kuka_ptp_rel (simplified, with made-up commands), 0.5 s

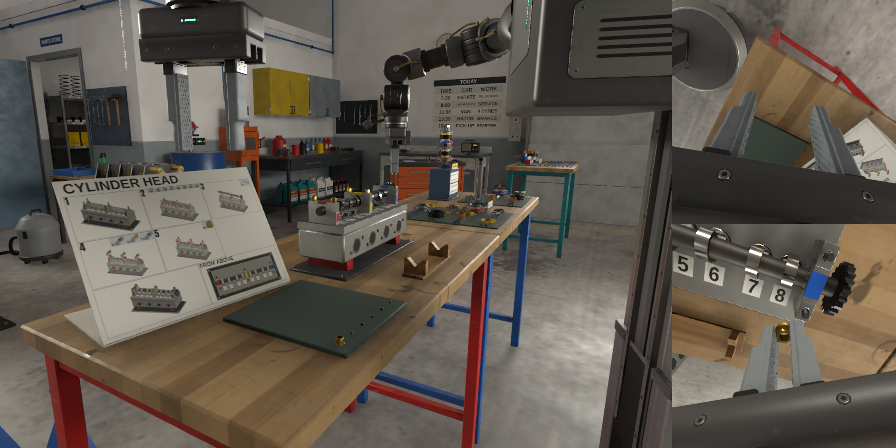R joints 110 78 -124 85 -76 6 -100, 401 -646 228, 1 1 -100, 28 -96 -1, 12. L joints 119 40 -119 124 -71 14 -97, 447 280 335, 0 1 -100, 100 5 0, 48. Torso joints 934. Base. Camera 196 679 343, 27 -94 -21, -96 -28 0

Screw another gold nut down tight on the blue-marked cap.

R: PTP_REL {A1 -1.47, A2 -1.11, A3 -2.89, A4 -4.45, A5 3.79, A6 2.45, A7 -6.35}
R: GRIP(0.0)
L: PTP_REL {A1 -0.02, A2 0.00, A3 0.00, A4 0.05, A5 0.01, A6 -0.05, A7 0.06}
